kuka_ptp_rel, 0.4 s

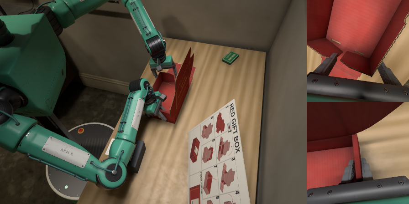R joints 57 17 -79 102 29 -100 93, 581 -20 32, 47 -16 -87, -30 -95 1, 17. L joints 96 44 -118 107 75 -60 -30, 591 220 59, 22 -3 -98, -97 13 -22, 98. Torso joints 612. Base. Camera 618 -582 905, -9 59 -80, 100 3 -8

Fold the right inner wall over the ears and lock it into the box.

R: PTP_REL {A1 -0.40, A2 -0.56, A3 0.20, A4 -0.30, A5 -0.55, A6 -1.47, A7 1.85}
R: GRIP(4.8)
L: GRIP(98.0)
